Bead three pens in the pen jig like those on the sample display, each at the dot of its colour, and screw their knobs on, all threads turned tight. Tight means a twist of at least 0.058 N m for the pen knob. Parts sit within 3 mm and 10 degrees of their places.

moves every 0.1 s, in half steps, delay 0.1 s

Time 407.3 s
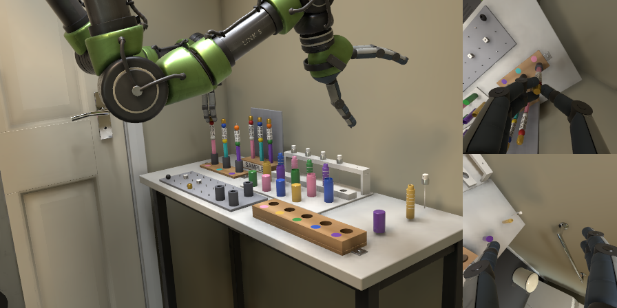C514 R567531483577558526561421495126t500425646i512574647m488574647e460519441 L479564640500600500512500599000t500509644i512490647m488493646e416507560

hold
L499498498500514500500t500492497i500508497m500504499
L499498498500528500500t500498499i500502499m500501500
L499498498500540500500t500501500i500499500m500499500
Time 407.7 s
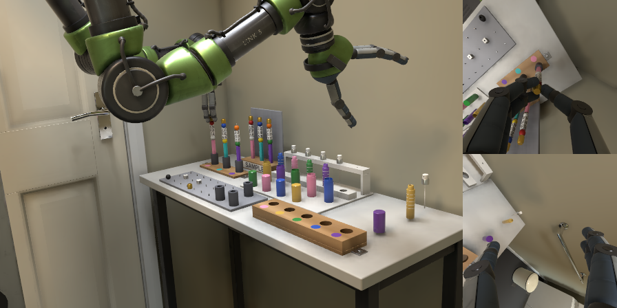C514 R567531483577558526561421495126t500425646i512574647m488574647e460519441 L479564640500600500516500599000t500509645i512490647m488493646e416507560

L498498497502544499500t500502500i500498500m500498500
L498498497502542499500t500503500i500497500m500496500
L499498498502540499500t500504500i500496500m500494500
L499498498500534500500t500506500i500496499m500492500
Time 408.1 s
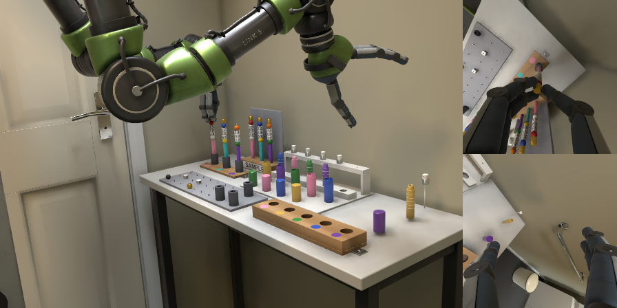C514 R567531483577558526561421495126t500425646i512574647m488574647e460519441 L479564640500600500536500593005t500511645i512487647m488492646e414508560

L500498500500526500500i500497500m500494501
L499498498500516500500
hold
hold
